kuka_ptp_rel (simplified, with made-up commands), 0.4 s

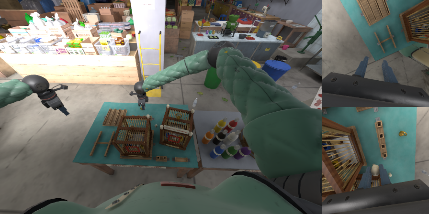R joints 91 15 -121 92 -91 59 -3, 745 67 995, 1 0 -100, 99 -16 1, 22. L joints 85 81 -97 114 84 -80 -16, 632 541 1150, 0 0 -100, -76 -65 0, 40. Torso joints 924. Base. Head -7 49. Camera 143 -2 1680, 65 -8 -76, -12 -99 1

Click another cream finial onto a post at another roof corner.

R: PTP_REL {A1 2.12, A2 -6.34, A3 2.61, A4 2.00, A5 1.43, A6 2.71, A7 7.46}
R: GRIP(0.0)
L: PTP_REL {A1 -0.08, A2 -0.07, A3 -0.06, A4 -0.02, A5 -0.09, A6 0.10, A7 0.07}
SET_torso({t1 1.5})
